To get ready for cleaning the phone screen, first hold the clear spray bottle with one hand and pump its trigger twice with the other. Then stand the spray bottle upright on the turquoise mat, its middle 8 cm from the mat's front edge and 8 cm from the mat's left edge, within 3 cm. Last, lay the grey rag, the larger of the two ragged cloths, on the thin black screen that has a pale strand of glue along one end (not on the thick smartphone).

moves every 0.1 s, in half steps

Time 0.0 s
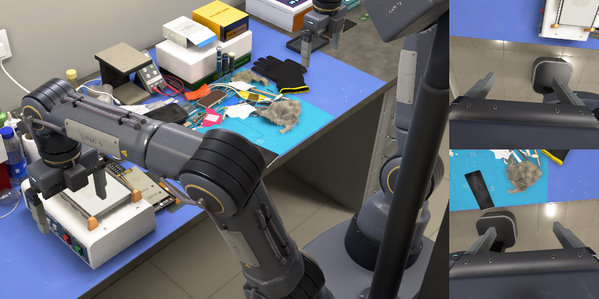C540 R558706598500600500570500571110e594636529 L431698451500600500570500571110e497635409

R501498498500500500475 L501498498
R482504495503498504500
R454512488506496510500
R427520483508492514500
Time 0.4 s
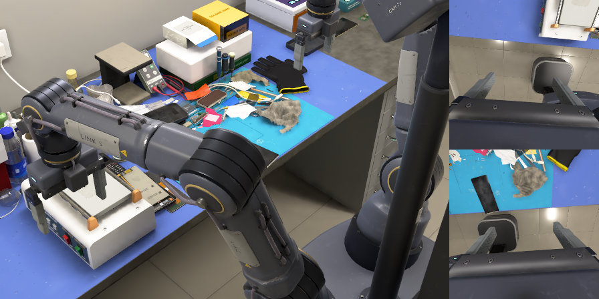C540 R551708597495600503569501573103e594636529 L431698451500600500570500571110e497635409

R407524479511490517500
R396526477514490521500
R394526476513488523500
R393526476513488523500
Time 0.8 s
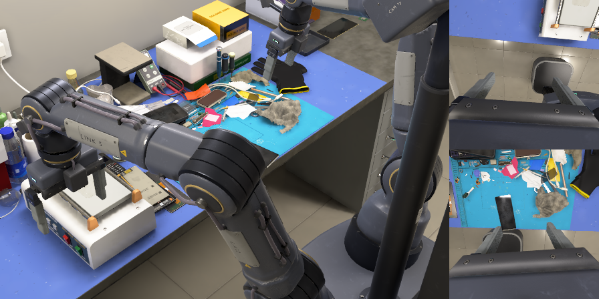C540 R528714592480597511562504579085e590636529 L431698451500600500570500571110e497635409

R394526476513488523500
R394526476513488523500
R391526475513488523500
R391526475513488523500
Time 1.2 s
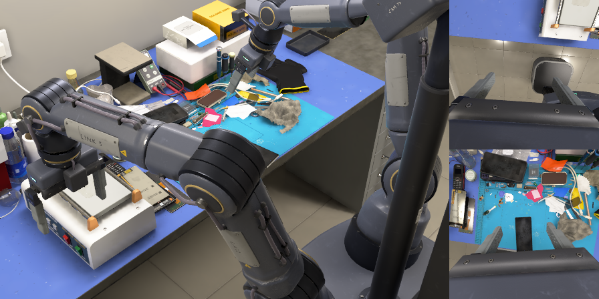C540 R504720587464592517554506584085e583638530 L431698451500600500570500571110e497635409

R394526474513490523500
R391526475513488523500
R393524476513488523500
R394524476514490524500
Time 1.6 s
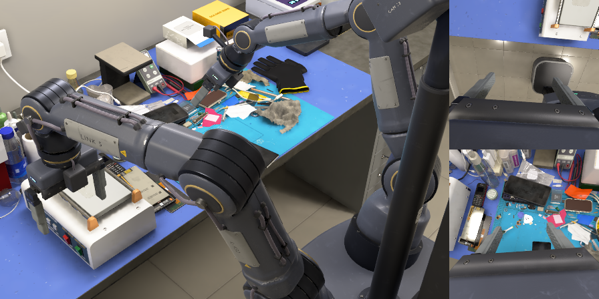C540 R481726582448583521546506589085e572641533 L431698451500600500570500571110e497635409

R393524476514490524500
R393524476514488521500
R393524476514488521500
R395522475513488523500
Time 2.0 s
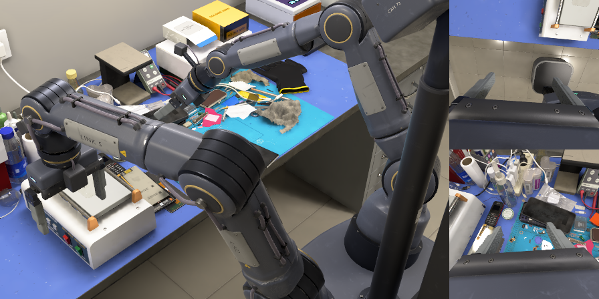C540 R457732577435572524538503593085e558648535 L431698451500600500570500571110e497635409

R395522475513488523500
R403520477512490520500
R419516481510492519500
R448510487508494514500
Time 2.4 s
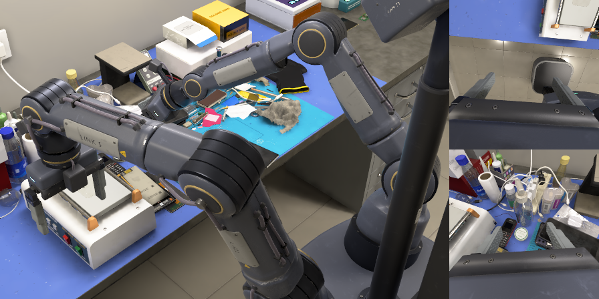C540 R439736573425561524531501595085e546658537 L431698451500600500570500571110e497635409

R481504497
hold
hold
R502498501
hold
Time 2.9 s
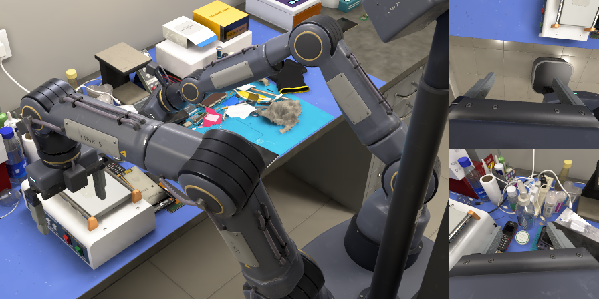C540 R436737572423559525530500595085e544660537 L431698451500600500570500571110e497635409

R500500500
R495504502
R485510506
R474520511
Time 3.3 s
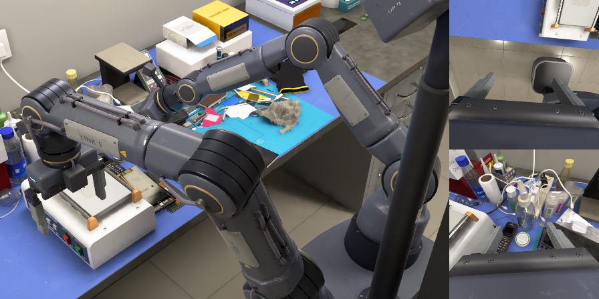C540 R434739573423559525530500595085e543661537 L431698451500600500570500571110e497635409

R462530516
R448540520
R443544521
R441544520
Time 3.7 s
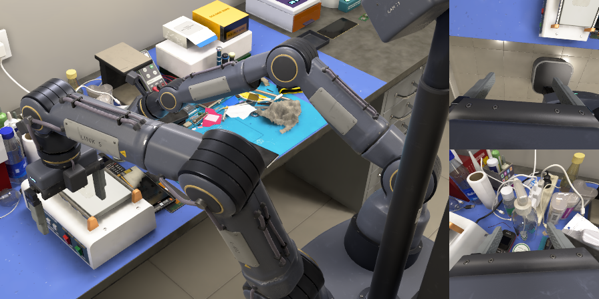C540 R422748578423559524530500595085e534674539 L431698451500600500570500571110e497635409

R451538519
R463530514
R473520508
R484510505
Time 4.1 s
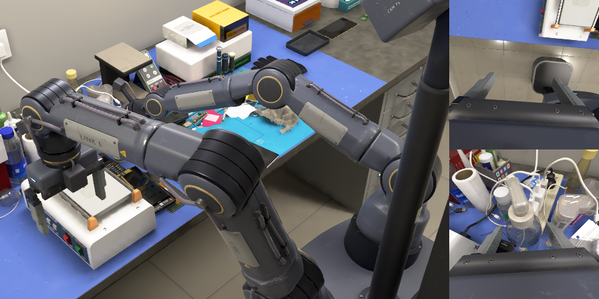C540 R414754580423559524530500595085e527688540 L431698451500600500570500571110e497635409

R492504502
R499500502
hold
R502498501499500502460
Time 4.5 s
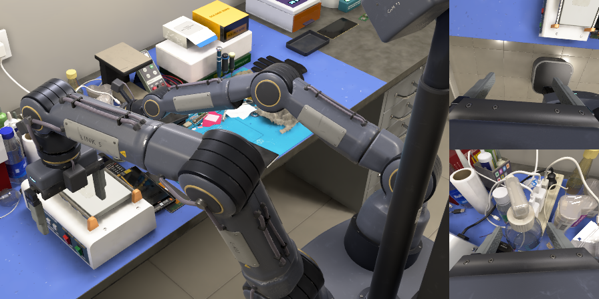C540 R413755581423559525530500595085e526690539 L431698451500600500570500571110e497635409

R502498501500500500460
R503498499500500500460
hold
R504498500500500500460
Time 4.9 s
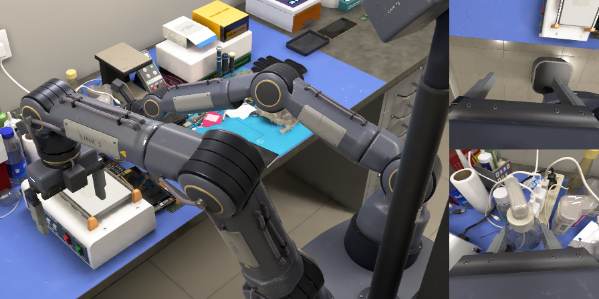C540 R413755581423559524530500595058e526690540 L431698451500600500570500571110e497635409

R504498502500500500460
R502498501500500500490
R503498499500500500490
R503498499500500500490
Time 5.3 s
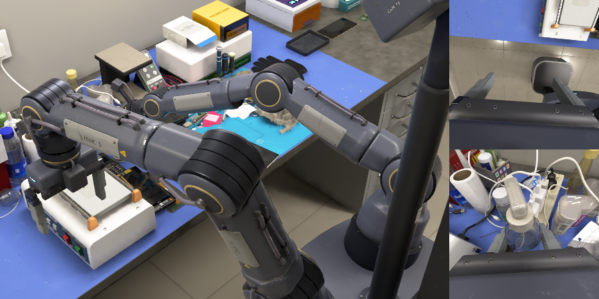C540 R413755581423559524530500595056e526690540 L431698451500600500570500571110e497635409

hold
hold
hold
hold
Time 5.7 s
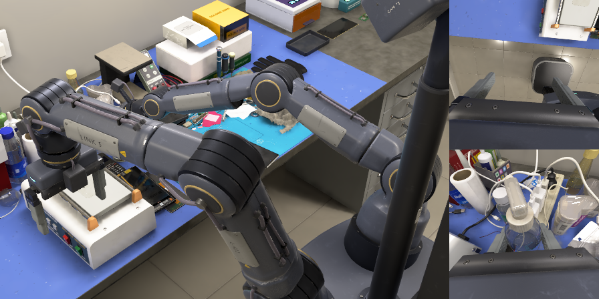C540 R413755581423559524530500595056e526690540 L431698451500600500570500571110e497635409

hold
hold
hold
R504498500
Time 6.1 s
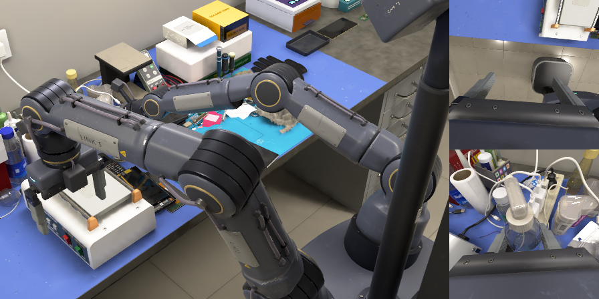C540 R413755581423559524530500595056e526690540 L431698451500600500570500571110e497635409

R504496500
hold
hold
R503496499 L504500505501500498460
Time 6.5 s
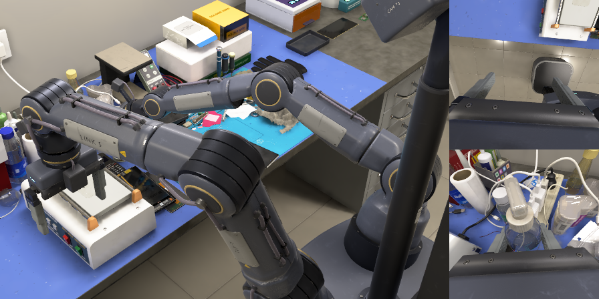C540 R413754581423559524530500595056e526690540 L431698451500600500570500571110e497635409

R505488498 L509502525506502494460
R505478498 L516506550511504488460
R509460496 L522508573518504480500
R515448493500496500500 L523510588520506477500
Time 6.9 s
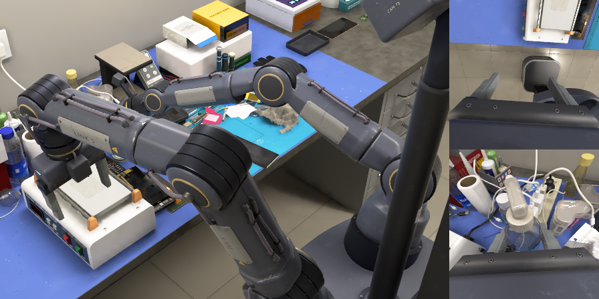C540 R414749580423559524530500595056e527686539 L434700463512599509571485569088e493636413

R529442484500490500500 L523512592521506475460
R547446473500486500500 L526512594523506474460
R563456459500478500500 L527510592523506474460
R573468449500472500500 L525508591522506476460
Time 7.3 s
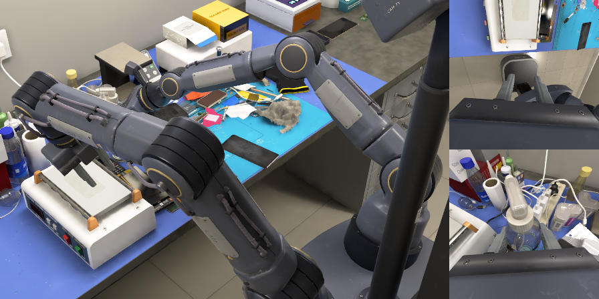C540 R423739575421559516520500598056e538673544 L438702481529593522570463562037e484640421

R581474444500468500500 L524508593522506476463
R584476439498466499500 L524508590522504476500
R586476438499464502500 L523510592523504474500
R588476439499466502500 L523508592523506474500
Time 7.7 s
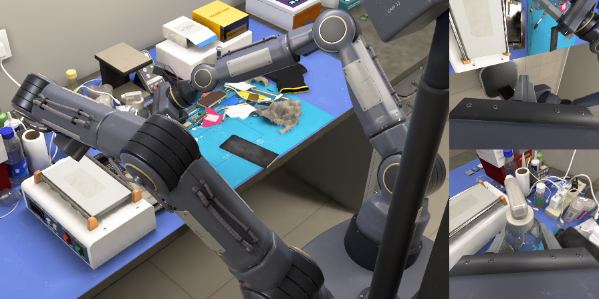C540 R440734562419559497496499600056e558666555 L443704501547581534563441551000e475646430

R588478439500466500500 L523508592522506476500
R585478440498466499500 L523506588521506475500
R577482446498470499500 L523506588522506473500
R566484454500474500500 L523506588522504476500
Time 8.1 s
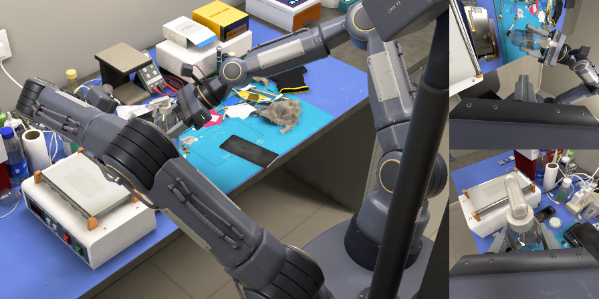C540 R460730548423559477471499596056e576664562 L448706523566561544550421536000e465655441

R548488467500480500500 L518506576520504479500
R532492479498486499500 L514504558516504484500
R516496488 L509502534508502489500
hold
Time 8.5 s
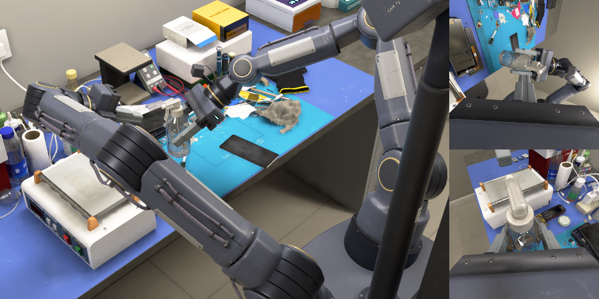C540 R465729544425559470463500593056e582665564 L451707534573550547542413528000e460664448

hold
hold
hold
hold
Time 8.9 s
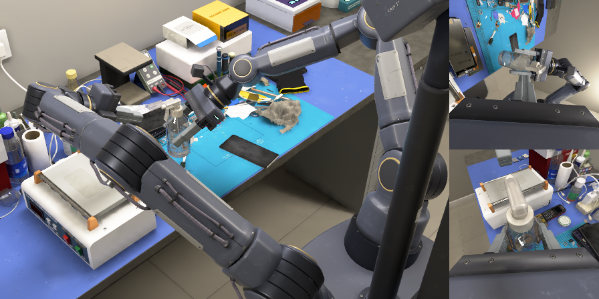C540 R465729544425559470463500593056e582665564 L451707534573550547542413528000e460664448

hold
L504498497
hold
hold
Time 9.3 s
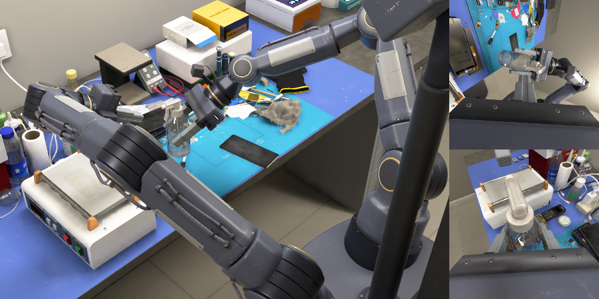C540 R465729544425559470463500593056e582665564 L451707534572550547542413528000e460664448

L501498498
hold
L504500500
L510504503
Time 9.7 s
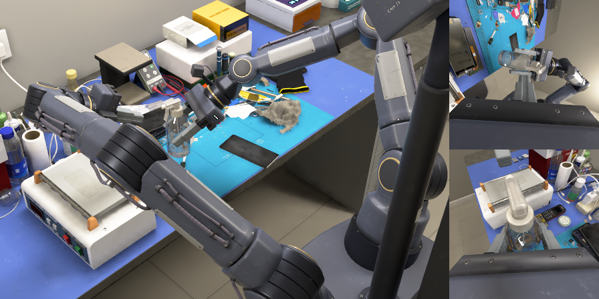C540 R465729544425559470463500593056e582665564 L451707534572550547542413528000e460664448

L520512509
L530520516
L536524522
L539524524
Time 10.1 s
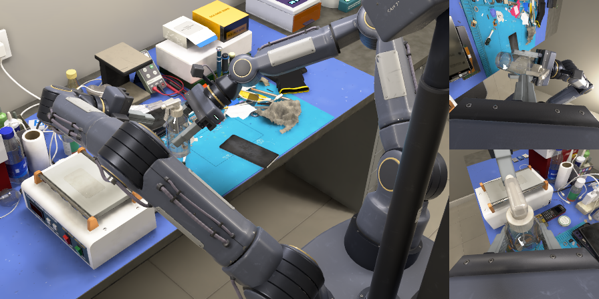C540 R465729544425559470463500593056e582665564 L458712538573550547542413528000e461663449

L539520521
L533512518
L528504515
L521500512
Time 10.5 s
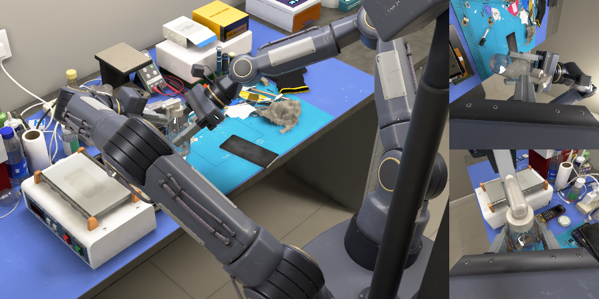C540 R465728544425559470463500593056e583665564 L464715542572550547542413528000e463662451

L518498510
L515498506
L511498504
hold
